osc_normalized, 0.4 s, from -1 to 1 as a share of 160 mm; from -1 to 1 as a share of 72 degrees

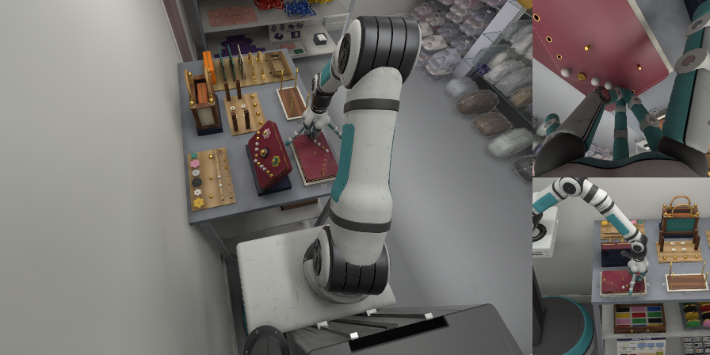R 595 -145 64, 0 0 -100, 100 -6 0, 0, tips 0 -5 146, 112 -37 130, 5 5 149, -5 5 150, -113 -36 129. Base. Head -12 60. Camera 8 172 825, 49 -10 -87, -21 -98 0

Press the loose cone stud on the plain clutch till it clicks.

[-0.004, 0.005, -0.078, 0.000, 0.000, 0.000, 1.00, 0.000, -0.016, 0.014, -0.025, 0.009, 0.023, 0.006, 0.013, 0.009, -0.006, 0.005, 0.015, 0.047, 0.010, 0.037, -0.002, 0.000, 0.000, 0.000, 0.000]
